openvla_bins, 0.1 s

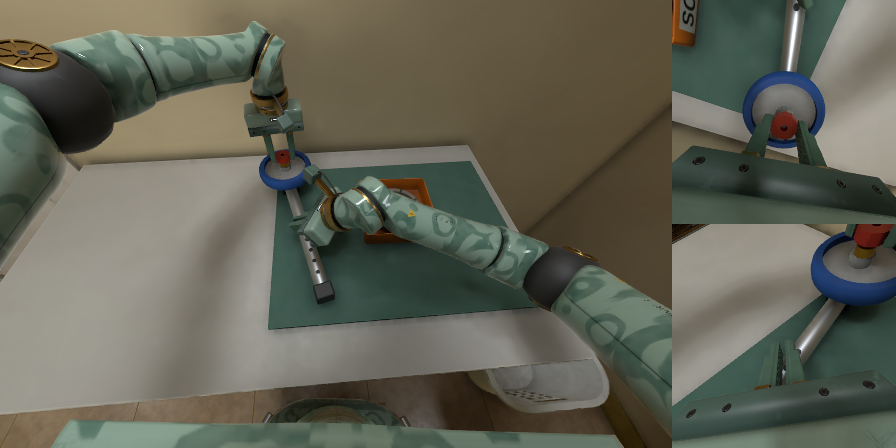R -85 -1 557, -67 13 73, 40 -76 51, 6. L -126 -163 595, 0 57 82, -98 18 -13, 33. Base. Camera 510, 0 -57 -82

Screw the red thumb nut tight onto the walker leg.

128 128 128 128 128 128 19 128 128 128 128 128 128 49 128 128 128
